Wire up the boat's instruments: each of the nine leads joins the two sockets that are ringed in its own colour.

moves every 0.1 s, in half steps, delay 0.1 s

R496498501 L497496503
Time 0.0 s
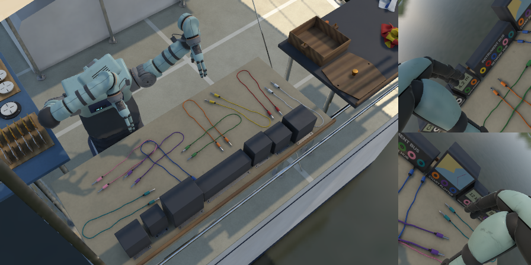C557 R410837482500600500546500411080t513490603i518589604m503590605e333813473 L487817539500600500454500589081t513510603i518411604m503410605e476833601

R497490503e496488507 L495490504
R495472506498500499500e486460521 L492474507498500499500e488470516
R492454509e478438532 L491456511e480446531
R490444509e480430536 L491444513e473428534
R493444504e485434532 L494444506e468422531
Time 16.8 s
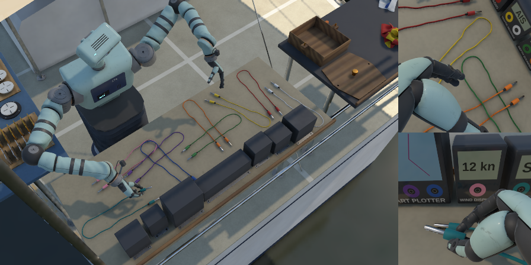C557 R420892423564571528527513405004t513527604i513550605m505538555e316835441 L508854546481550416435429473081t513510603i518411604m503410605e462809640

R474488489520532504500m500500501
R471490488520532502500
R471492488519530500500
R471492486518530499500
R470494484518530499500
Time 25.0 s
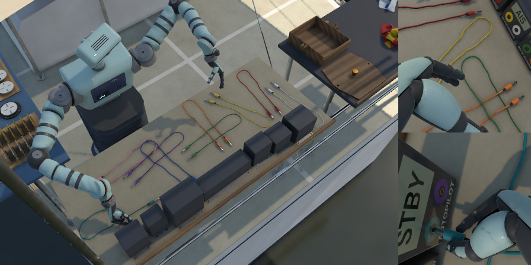C557 R408898389587543475450577459004t513526605i513551606m506536562e318842440 L508854545481550416435429473081t513510603i518411604m503410605e462809640

Rt500505498i501493497
Rt501510497i502489496m500500497
Rt501512496i502488496
hold
Rm500500497
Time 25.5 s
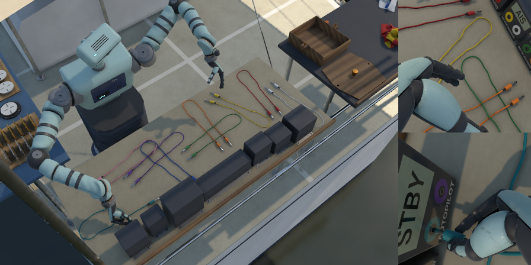C557 R408898389587543475450577459003t513527604i514549606m506536560e318842440 L508854545481550416435429473081t513510603i518411604m503410605e462809640

hold
Rm500500497
hold
Rt501514496i502485494m500500497
R494496500503496503500t502522491i504477489
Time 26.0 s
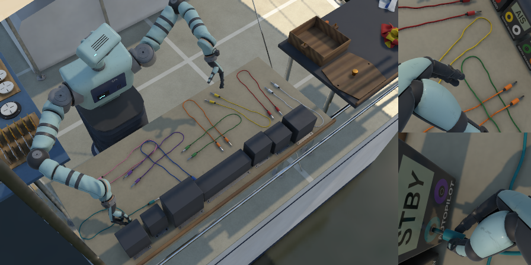C557 R408898389587543475450577459002t513528604i514549606m506537556e318842440 L508854545481550416435429473081t513510603i518411604m503410605e462809640

R492494500506490505500t503526489i505474486
R497494497505492503500t503527488i505473486m500501498
R503494491
R509496487
R512496484
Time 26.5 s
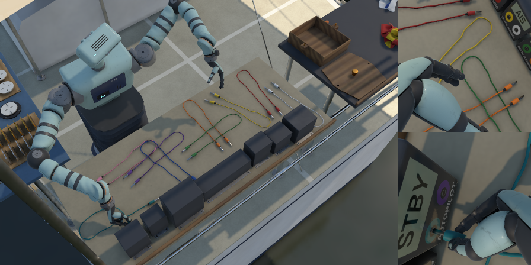C557 R408897388587546481450577460002t512528604i514548606m506538553e318842440 L508853546481550416435429473081t513510603i518411604m503410605e462809640

hold
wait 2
Rt505521492i503480491
Rt502507498i501493498
Rt500499500i500501500
Rt500499500
